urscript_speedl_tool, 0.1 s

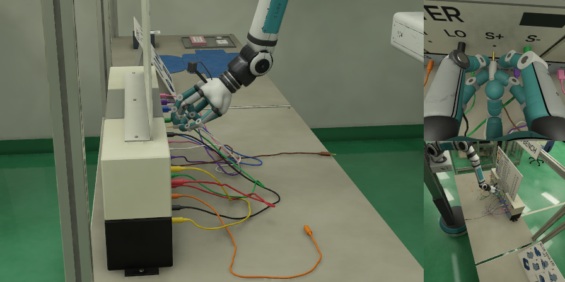R -75 539 1574, -75 64 -15, 40 62 68, 19, tips 0 -24 147, 23 -8 147, 5 5 141, 13 -17 93, -14 -6 146. Base. Camera 716, 0 35 94, 100 0 0

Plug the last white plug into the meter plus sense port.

speedl(in_tool([0.014, -0.018, 0.023, -0.07, -0.04, -0.01]), a=5)
rq_move(228)
set_thumb([0.000, 0.000, 0.000])
set_index([0.000, 0.000, 0.000])
set_middle([0.000, 0.000, 0.000])
set_ring([0.000, 0.000, 0.000])
set_little([0.000, 0.000, 0.000])
set_base([0.000, 0.000, 0.00])
